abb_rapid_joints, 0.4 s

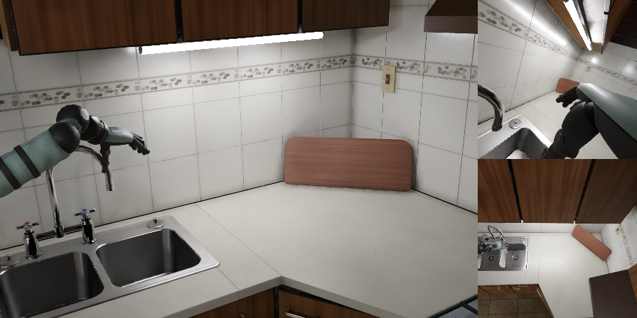R joints -5 14 108 -51 -59 48, 525 214 348, 17 35 -92, 91 29 28, 96, tips 15 -12 123, 26 105 124, 5 106 125, -16 106 122, -40 102 103. Torso joints 528. Base. Camera 211 -1098 754, 44 84 -31, 88 -48 -4
MoveAbsJ [-5.0,14.0,107.5,-50.9,-59.5,48.5], vmax, fine, tool0;
g_MoveTo 96.0;
Set_thumb [15.0,-12.1,123.1];
Set_index [25.9,105.5,124.4];
Set_middle [5.0,106.4,125.3];
Set_ring [-16.1,106.2,121.7];
Set_little [-39.7,102.0,103.2];
Set_torso [528.0];
Set_base [0.0,0.0,0.0];

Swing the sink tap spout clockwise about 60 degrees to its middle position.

MoveAbsJ [-4.5,11.9,106.2,-55.6,-51.8,52.2], vmax, fine, tool0;
Set_index [25.9,105.4,124.4];
Set_ring [-16.1,106.2,121.8];
